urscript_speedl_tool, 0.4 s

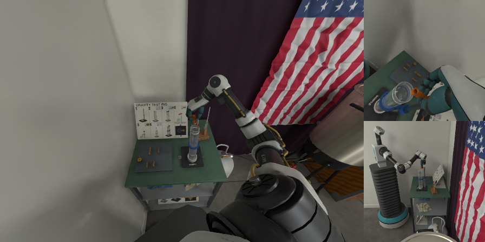R 66 441 502, -2 100 1, -99 -2 -15, 9, tips 16 33 124, 24 58 125, 7 56 125, -10 43 56, -22 42 51. Base. Head -33 42. Camera 799, 0 67 74, 100 0 0

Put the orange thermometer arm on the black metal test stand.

speedl(in_tool([0.000, -0.008, 0.003, 0.00, 0.00, 0.00]), a=5)
rq_move(255)
set_thumb([0.000, 0.000, 0.000])
set_index([0.000, 0.000, 0.000])
set_middle([0.000, 0.000, 0.000])
set_ring([0.000, 0.000, 0.000])
set_little([0.000, 0.000, 0.000])
set_base([0.000, 0.000, 0.002])
set_head([0.00, 0.00])
